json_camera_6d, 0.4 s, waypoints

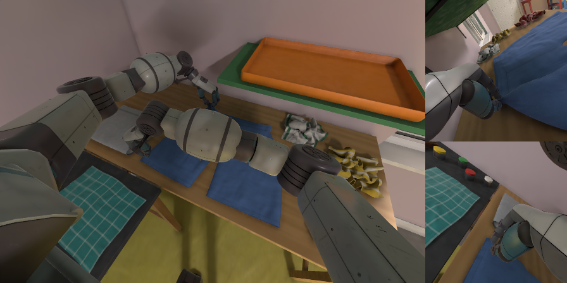R -285 47 665, 0 63 78, -90 -34 27, 3, tips 21 47 152, 30 70 154, 6 69 154. L -14 -205 890, 13 65 75, -95 -12 27, 0, tips 22 -52 151, 31 -71 154, 6 -68 153. Base. Head 26 52. Camera 631, 0 -62 -78
{"right": {"position": [-0.285, 0.047, 0.665], "rotation": [-0.431, 0.704, -0.565, -0.902, -0.337, 0.269], "gripper": 0.003, "thumb": [0.021, 0.047, 0.152], "index": [0.030, 0.070, 0.154], "middle": [0.006, 0.069, 0.154]}, "left": {"position": [-0.014, -0.205, 0.890], "rotation": [-0.268, 0.753, -0.601, -0.954, -0.123, 0.272], "gripper": 0.000, "thumb": [0.022, -0.052, 0.151], "index": [0.031, -0.071, 0.154], "middle": [0.006, -0.068, 0.153]}, "base": [0.000, 0.000, 0.000], "head": [0.449, 0.901]}

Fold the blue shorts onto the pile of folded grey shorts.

{"right": {"position": [-0.286, 0.055, 0.690], "rotation": [-0.431, 0.704, -0.565, -0.902, -0.337, 0.268], "gripper": 0.018, "thumb": [0.021, 0.037, 0.153], "index": [0.030, 0.078, 0.154], "middle": [0.006, 0.079, 0.154]}, "left": {"position": [-0.015, -0.205, 0.890], "rotation": [-0.268, 0.753, -0.601, -0.954, -0.123, 0.272], "gripper": 0.000, "thumb": [0.025, -0.075, 0.141], "index": [0.029, -0.052, 0.146], "middle": [0.007, -0.062, 0.150]}, "base": [0.000, 0.000, 0.000], "head": [0.449, 0.901]}
